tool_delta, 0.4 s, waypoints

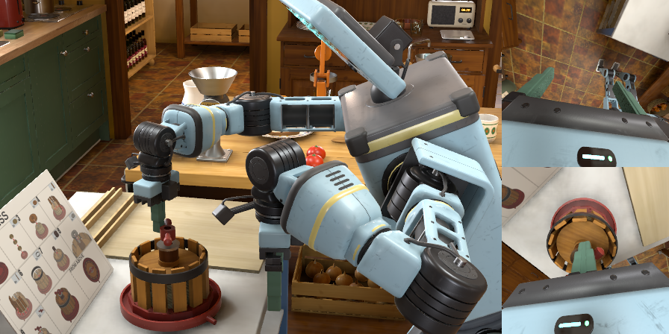R -211 759 1570, -1 100 -1, 50 1 87, 0. L 38 634 1096, 1 100 0, 6 0 100, 110. Base. Camera 944, 0 37 93, 100 0 0

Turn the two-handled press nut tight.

R427508502500500500500 L500501500500501500500 B500500500
